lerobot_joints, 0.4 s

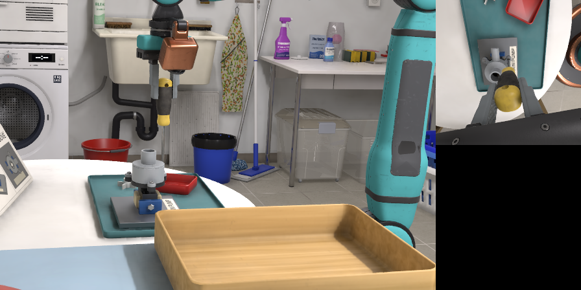R joints 8 -9 106 0 82 -107, 562 -71 978, -1 0 -100, -99 -15 1, 31. Camera 874 1430 1217, -27 -94 -22, -96 27 5
{"j1.pos": 8.0, "j2.pos": -8.5, "j3.pos": 106.5, "j4.pos": -0.1, "j5.pos": 82.3, "j6.pos": -106.8, "grip.pos": 28}

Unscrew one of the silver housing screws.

{"j1.pos": 7.8, "j2.pos": -8.4, "j3.pos": 106.7, "j4.pos": -0.1, "j5.pos": 82.2, "j6.pos": -161.1, "grip.pos": 21}
